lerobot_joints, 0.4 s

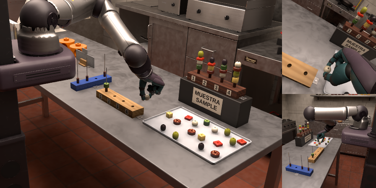R joints -29 91 -67 124 138 92 -104, 433 -91 91, -2 20 -98, 99 10 0, 7, tips 15 32 124, 15 64 125, 7 43 66, -10 40 58, -21 39 53. Torso joints 853. Base. Camera -319 -1090 657, 54 74 -41, 82 -57 5
{"j1.pos": -28.9, "j2.pos": 91.1, "j3.pos": -66.9, "j4.pos": 123.6, "j5.pos": 137.7, "j6.pos": 92.0, "j7.pos": -104.3, "grip.pos": 7, "thumb_x.pos": 15.0, "thumb_y.pos": 32.2, "thumb_z.pos": 124.0, "index_x.pos": 15.3, "index_y.pos": 64.1, "index_z.pos": 124.8, "middle_x.pos": 6.7, "middle_y.pos": 43.4, "middle_z.pos": 65.7, "ring_x.pos": -9.7, "ring_y.pos": 40.4, "ring_z.pos": 58.0, "little_x.pos": -21.2, "little_y.pos": 39.1, "little_z.pos": 53.0, "t1.pos": 852.8, "forward.pos": 0.0, "left.pos": 0.0, "turn_left.pos": 0.0}

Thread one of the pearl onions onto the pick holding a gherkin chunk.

{"j1.pos": -52.5, "j2.pos": 81.0, "j3.pos": -68.8, "j4.pos": 136.8, "j5.pos": 136.7, "j6.pos": 83.1, "j7.pos": -95.8, "grip.pos": 0, "thumb_x.pos": 15.9, "thumb_y.pos": 39.9, "thumb_z.pos": 121.9, "index_x.pos": 16.4, "index_y.pos": 56.7, "index_z.pos": 122.9, "middle_x.pos": 6.8, "middle_y.pos": 44.4, "middle_z.pos": 63.2, "ring_x.pos": -9.7, "ring_y.pos": 41.7, "ring_z.pos": 56.2, "little_x.pos": -21.1, "little_y.pos": 40.1, "little_z.pos": 51.7, "t1.pos": 853.3, "forward.pos": -0.1, "left.pos": 0.1, "turn_left.pos": 0.0}
